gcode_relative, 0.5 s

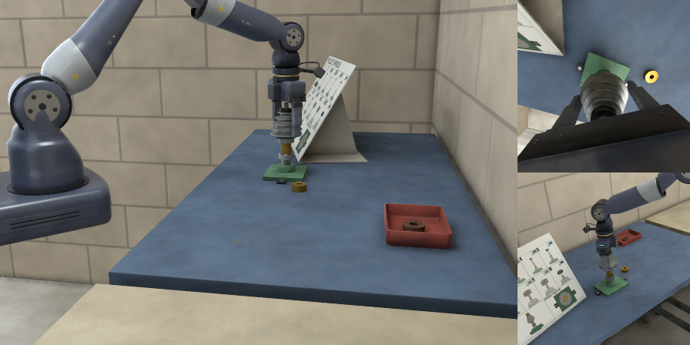R 623 -76 121, 1 0 -100, -12 -99 0, 85. Base. Camera -176 -1168 382, 53 81 -27, 84 -55 -1

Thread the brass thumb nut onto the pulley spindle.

G91 G1 X0.5 Y-0.2 Z9.5 A0.0 B0.0 C0.0 S96.5
